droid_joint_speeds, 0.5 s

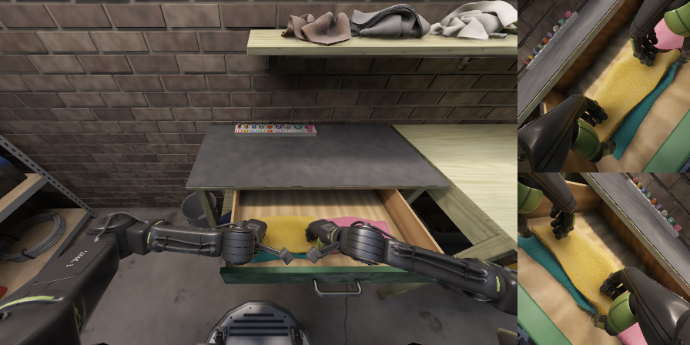R joints 33 62 -65 138 27 -73 60, 328 -183 716, -9 -2 -100, 96 26 -10, 42, tips 15 19 124, 21 75 125, 4 75 125, -12 72 122, -28 76 109. L joints 54 24 -89 126 23 -92 79, 332 3 714, -7 3 -100, -95 29 8, 41, tips 15 -19 124, 21 -74 125, 4 -74 125, -13 -74 121, -28 -75 109. Torso joints 309. Base. Head 0 45. Camera 102 -1 1280, 71 0 -71, 0 -100 0

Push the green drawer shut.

[-0.01, 0.02, 0.00, 0.04, 0.00, -0.02, 0.01, 0.59, -0.001, 0.002, 0.000, 0.000, -0.003, 0.000, 0.000, 0.000, 0.000, 0.000, 0.000, 0.000, 0.000, 0.000, 0.000, 0.00, 0.00, 0.00, 0.03, 0.00, -0.03, 0.01, 0.58, 0.000, 0.000, 0.000, 0.000, 0.000, 0.000, 0.000, 0.000, 0.000, 0.000, 0.000, 0.000, 0.000, 0.000, 0.000, 0.000, 0.000, 0.000, 0.000, 0.00, 0.00]
